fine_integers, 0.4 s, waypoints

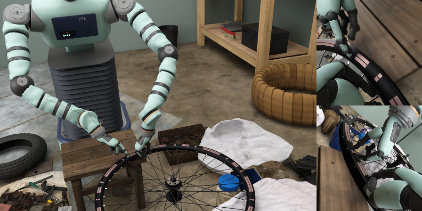R 533 77 318, 7 8 -99, 66 74 11, 0, tips 28 65 79, 24 93 102, 5 34 54. L 552 210 312, -18 37 -91, -23 88 41, 3, tips 12 -28 104, 13 -52 105, 6 -37 57. Camera 1664 35 1116, -87 19 -45, 24 97 -6
53349,7715,31789,11083,28999,1567,0,2774,6547,7942,2425,9266,10187,471,3361,5369,55249,20957,31153,4018,-29236,-6093,347,1192,-2832,10442,1294,-5168,10513,560,-3710,5744

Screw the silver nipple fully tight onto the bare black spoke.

53314,7589,31350,11207,28944,1385,0,2770,6574,7922,2255,8684,10424,478,3382,5451,55094,20847,31114,4132,-29442,-3579,530,1199,-2719,10442,1270,-5286,10508,561,-3698,6110
